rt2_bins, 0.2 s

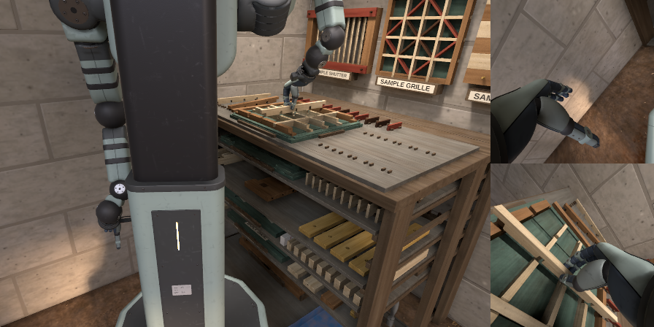R 328 -355 903, 3 -2 -100, 91 42 2, 5, tips 13 30 104, 21 47 106, 6 49 105, -8 36 47. L 155 257 490, 7 3 -100, -90 -42 -8, 81, tips 13 10 103, 18 -89 104, 3 -89 105, -11 -90 102. Base. Camera -739 -89 1150, 91 -9 -40, -9 -100 3

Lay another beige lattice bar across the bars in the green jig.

0 128 128 126 130 127 128 255 128 128 128 128 128 128 128 128 128 128 128 128 128 128 128 128 128 128 0 128 128 128 128 128 128 128 128 128 128 128 128 128 128 128
